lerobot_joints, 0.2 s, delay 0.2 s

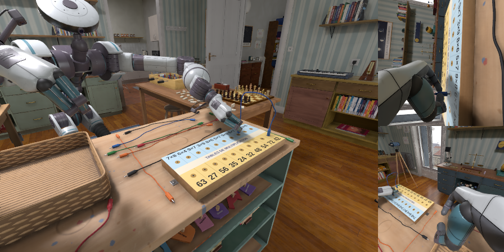R joints 119 71 -66 108 90 -61 47, 762 -307 243, 0 48 -88, 100 -1 0, 11, tips 24 36 133, 26 81 135, 8 54 93. L joints 121 43 -95 92 25 -41 16, 991 185 64, 67 39 -63, -60 79 -14, 0, tips 24 -45 133, 27 -71 136, 9 -56 78. Torso joints 280. Camera 1193 -467 372, -53 74 -41, 82 58 -2
{"right_j1.pos": 118.5, "right_j2.pos": 71.1, "right_j3.pos": -65.9, "right_j4.pos": 107.6, "right_j5.pos": 89.5, "right_j6.pos": -61.3, "right_j7.pos": 46.9, "right_grip.pos": 9, "right_thumb_x.pos": 24.3, "right_thumb_y.pos": 36.1, "right_thumb_z.pos": 133.2, "right_index_x.pos": 26.2, "right_index_y.pos": 80.7, "right_index_z.pos": 134.9, "right_middle_x.pos": 8.4, "right_middle_y.pos": 54.4, "right_middle_z.pos": 93.1, "left_j1.pos": 120.7, "left_j2.pos": 42.7, "left_j3.pos": -94.6, "left_j4.pos": 91.7, "left_j5.pos": 24.5, "left_j6.pos": -40.7, "left_j7.pos": 15.9, "left_grip.pos": 0, "left_thumb_x.pos": 24.1, "left_thumb_y.pos": -44.7, "left_thumb_z.pos": 133.4, "left_index_x.pos": 27.4, "left_index_y.pos": -70.6, "left_index_z.pos": 135.7, "left_middle_x.pos": 8.8, "left_middle_y.pos": -55.6, "left_middle_z.pos": 78.4, "t1.pos": 280.4}

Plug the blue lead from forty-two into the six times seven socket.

{"right_j1.pos": 118.5, "right_j2.pos": 71.1, "right_j3.pos": -65.9, "right_j4.pos": 107.6, "right_j5.pos": 89.5, "right_j6.pos": -61.3, "right_j7.pos": 47.0, "right_grip.pos": 9, "right_thumb_x.pos": 23.8, "right_thumb_y.pos": 36.4, "right_thumb_z.pos": 132.9, "right_index_x.pos": 26.4, "right_index_y.pos": 80.3, "right_index_z.pos": 134.6, "right_middle_x.pos": 8.4, "right_middle_y.pos": 54.4, "right_middle_z.pos": 93.2, "left_j1.pos": 120.7, "left_j2.pos": 42.6, "left_j3.pos": -94.7, "left_j4.pos": 91.6, "left_j5.pos": 24.5, "left_j6.pos": -40.6, "left_j7.pos": 16.0, "left_grip.pos": 0, "left_thumb_x.pos": 24.9, "left_thumb_y.pos": -53.8, "left_thumb_z.pos": 129.2, "left_index_x.pos": 29.2, "left_index_y.pos": -60.9, "left_index_z.pos": 130.4, "left_middle_x.pos": 8.8, "left_middle_y.pos": -55.6, "left_middle_z.pos": 78.3, "t1.pos": 280.4}
